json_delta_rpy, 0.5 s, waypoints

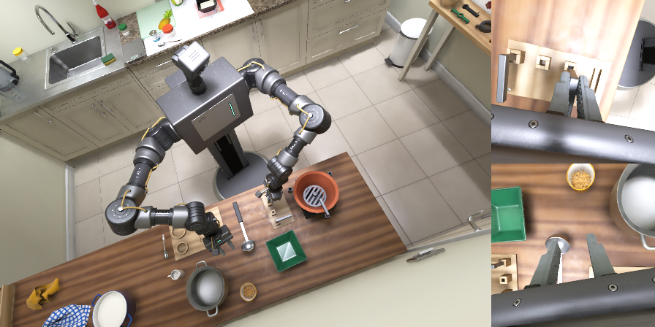R 578 -299 239, 42 -4 -91, -7 -100 1, 36. L 468 -6 130, -8 -27 -96, -96 27 0, 11. Base. Camera 833 -136 1348, -43 11 -89, 56 81 -18

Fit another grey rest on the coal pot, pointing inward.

{"right": {"position": {"x": -1.2, "y": 73.3, "z": -22.6}, "rotation": {"roll": 12.8, "pitch": 7.3, "yaw": -20.6}}, "left": {"position": {"x": 2.5, "y": 9.7, "z": 79.7}, "rotation": {"roll": 7.3, "pitch": 4.7, "yaw": 27.9}, "grip": 0.00}}
